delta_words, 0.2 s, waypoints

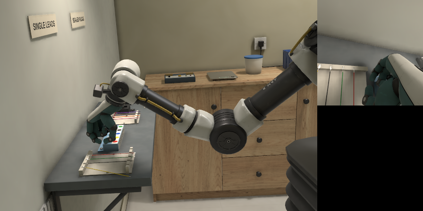R -186 378 936, 6 99 -13, -86 12 49, 2, tips 18 34 106, 18 60 108, 6 43 74, -10 40 66, -21 39 59. Base. Camera 1267, -2 28 96, 100 7 0

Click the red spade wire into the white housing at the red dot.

R right 7 down 3 near 13 cw 25 tipright 1 open 1t499500500i500500500m500501499r500500499l500500500 B500500500
